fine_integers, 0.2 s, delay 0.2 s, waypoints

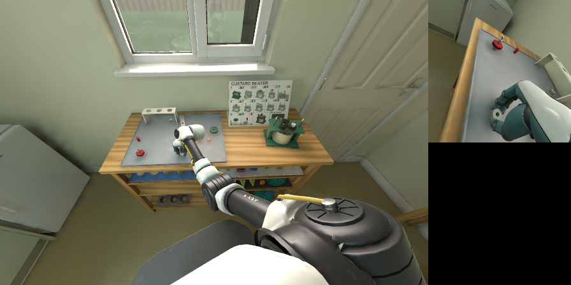R 608 -81 875, -1 0 -100, 74 67 0, 13, tips 14 31 124, 24 59 126, 6 59 125, -10 40 59, -21 39 53. Base. Head -25 48. Camera 64 -36 1542, 60 -28 -74, -42 -91 0
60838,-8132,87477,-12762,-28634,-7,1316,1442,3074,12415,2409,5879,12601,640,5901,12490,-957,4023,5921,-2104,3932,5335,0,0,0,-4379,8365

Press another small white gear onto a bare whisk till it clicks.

59989,-9943,90477,-12890,-28609,29,90,1645,4369,12048,2205,4972,12266,578,5357,12288,-962,4124,5747,-2100,4027,5164,0,-25,0,-4375,8362
